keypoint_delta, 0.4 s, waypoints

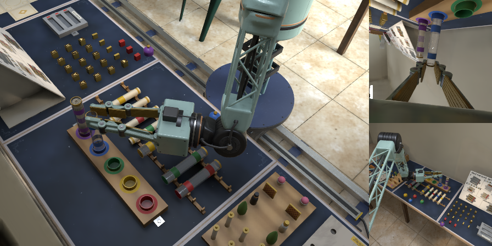R -187 721 565, -99 0 14, -14 0 -99, 28. Base. Camera 896, 4 79 61, 100 -5 0

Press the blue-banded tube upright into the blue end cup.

R500513500499500491501501509 B500500500
